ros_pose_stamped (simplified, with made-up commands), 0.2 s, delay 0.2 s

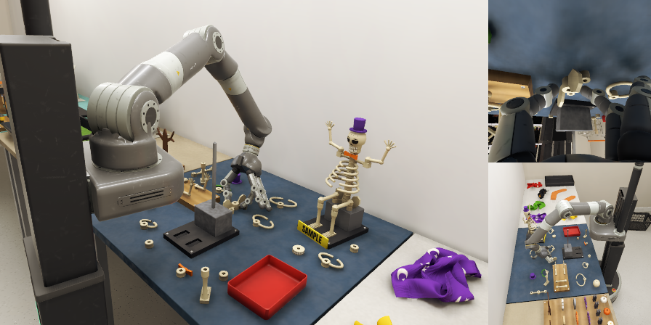R 493 198 33, -47 -25 -85, 42 -91 4, 39, tips 0 -32 176, 30 117 163, 0 30 178, -30 117 163. Base. Camera -166 -755 636, 54 76 -37, 82 -57 5
pose: {position: {x: 0.4934, y: 0.1980, z: 0.0327}, orientation: {x: 0.939, y: 0.203, z: -0.265, w: 0.078}}
gripper: {position: 0.0390}
thumb: {thumb_x: 0.0000, thumb_y: -0.0324, thumb_z: 0.1755}
index: {index_x: 0.0303, index_y: 0.1173, index_z: 0.1634}
middle: {middle_x: 0.0000, middle_y: 0.0299, middle_z: 0.1777}
ring: {ring_x: -0.0303, ring_y: 0.1173, ring_z: 0.1634}
base: {forward: 0.0000, left: 0.0000, turn_left: 0.000}

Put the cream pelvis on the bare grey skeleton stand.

pose: {position: {x: 0.4935, y: 0.1982, z: 0.0275}, orientation: {x: 0.940, y: 0.203, z: -0.263, w: 0.078}}
gripper: {position: 0.0394}
thumb: {thumb_x: 0.0000, thumb_y: -0.0329, thumb_z: 0.1756}
index: {index_x: 0.0303, index_y: 0.1214, index_z: 0.1595}
middle: {middle_x: 0.0000, middle_y: 0.0303, middle_z: 0.1778}
ring: {ring_x: -0.0303, ring_y: 0.1214, ring_z: 0.1595}
